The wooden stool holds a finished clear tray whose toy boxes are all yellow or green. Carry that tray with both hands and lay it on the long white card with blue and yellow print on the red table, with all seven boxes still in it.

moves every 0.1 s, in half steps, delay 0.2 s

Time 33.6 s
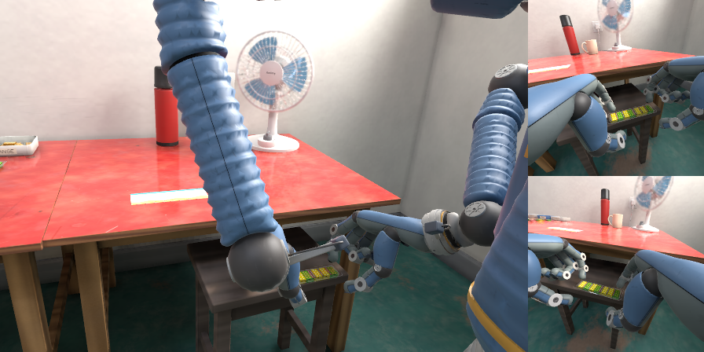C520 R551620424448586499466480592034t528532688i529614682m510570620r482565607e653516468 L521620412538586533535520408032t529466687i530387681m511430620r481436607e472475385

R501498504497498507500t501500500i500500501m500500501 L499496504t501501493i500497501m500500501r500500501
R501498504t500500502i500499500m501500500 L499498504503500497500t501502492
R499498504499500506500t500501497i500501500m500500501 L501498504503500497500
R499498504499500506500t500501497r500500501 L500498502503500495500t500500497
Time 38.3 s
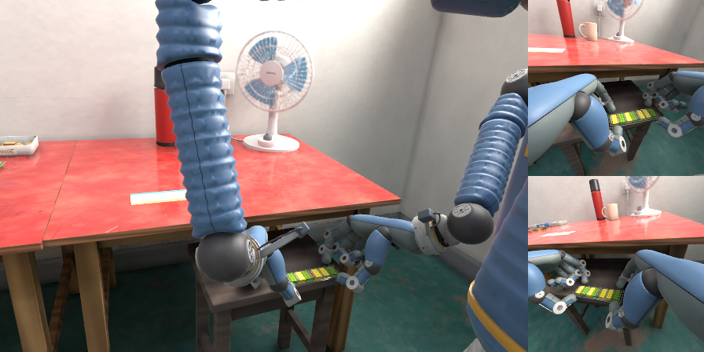C520 R548625429439577484466492594022t530541677i531609679m510570620r482565607e663518472 L519625419553581526534507406023t529459676i530391679m511430619r481435606e474475387

Rt500506499i501495498m500499495 L502498500t500493498i501506498m500501495r500500495
Rt500504499m500500495r500500495 Lm500500495r500500495
Ri500497500m500500495r500500495 Lm500500495r500499495
Rr500501496 Lm500500496
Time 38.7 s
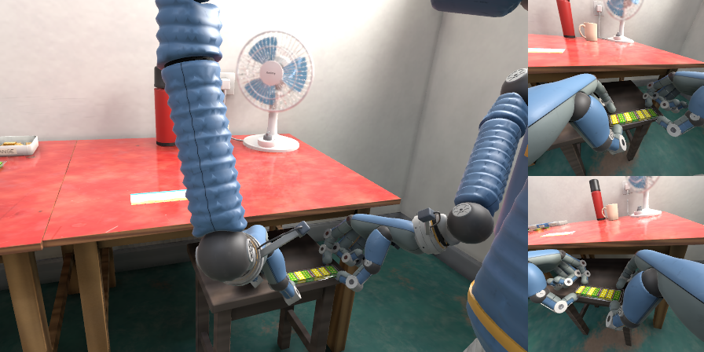C520 R548625429439577484466492594021t530542676i531608678m510569615r482565603e663518472 L519625419553581526534507406020t530457676i531392679m511431614r481435601e474475387

Rt500502500m500500497 Lm500499497r500498497
R502498500
hold
R503496497 L501496498
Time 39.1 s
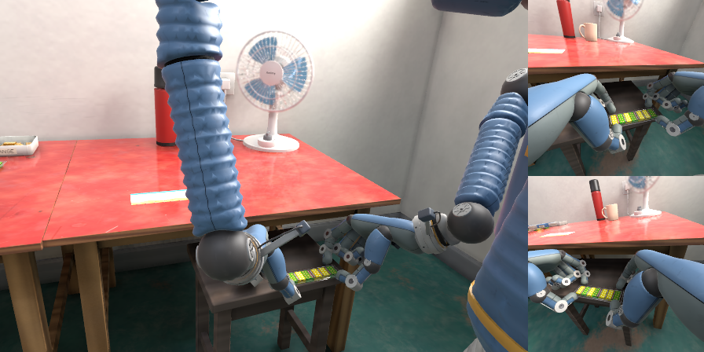C520 R548625429439577484466492594019t530543676i531608679m511570610r482566598e663517472 L519625419553581526534507406019t530456676i531393679m511430608r481433595e474474387

R503492495i501497499 L503492495
R504490493r500501499 L504490493
R504488491 L506488490t500497500
R505486488500500500500i500497499 L505486486r500500501
R507482484 L507482484m500500501r500501502
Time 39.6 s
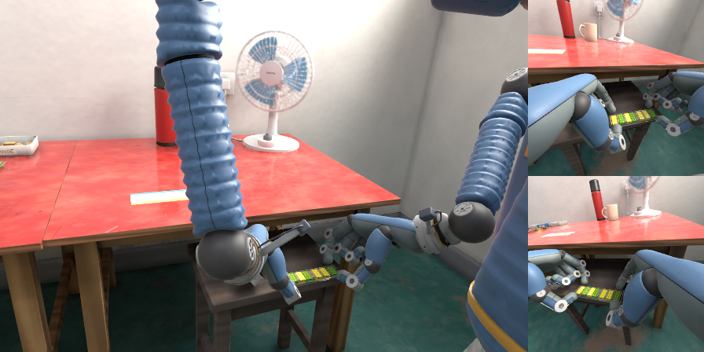C520 R548624429439577484466493594019t530543676i531608679m511570609r482566597e663517472 L519624418553581526534507406019t529456676i531393679m511429608r481433595e474474387

R508480482 L508480482
R508482482 L508482484m500500502
Rr500500501
L503492495
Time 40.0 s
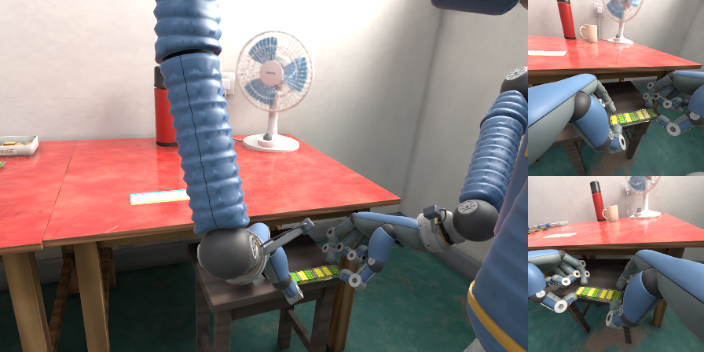C520 R549622426439577484466493594019t530543676i531607678m511570609r482567597e663516472 L520622416553581526534507406019t529457677i531393679m511429609r481434597e473472386

hold
hold
hold
R501490487 L503492487
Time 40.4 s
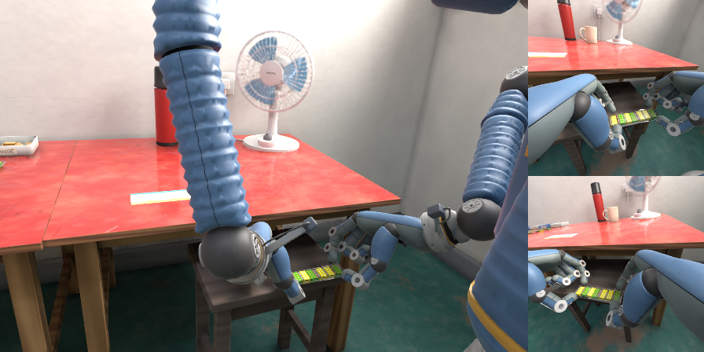C520 R550621425439577484466493594019t530543676i531607678m511570609r482567598e663516472 L521621415553581526534507406019t529457677i531393679m511429610r481434597e473472386

R500484475 L502484475
R499468459 L499468459
R492452450 L492450450
R478426452 L478426452
